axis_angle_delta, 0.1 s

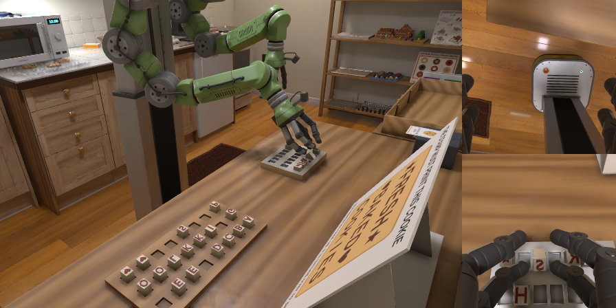R 570 -101 65, 70 -11 -71, -16 -99 0, 22, tips 18 -19 147, 18 19 147, -18 19 147, -18 -19 147. L 343 182 127, 0 0 -100, 0 -100 0, 126, tips 18 74 147, 18 -74 147, -18 -74 147, -18 74 147. Base. Camera 773 -978 486, -42 78 -46, 89 46 -2

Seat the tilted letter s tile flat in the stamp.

right position: 0.5 0.0 -0.9; rotation: 0.09 -0.05 1.00 0.4; gripper: 2.2; index: 0.0 0.0 0.0; middle: 0.0 0.0 0.0; ring: 0.0 -0.1 0.0
left position: 0.0 0.0 0.0; rotation: 0.71 -0.70 0.01 0.1
base: 0.0 0.0 0.0
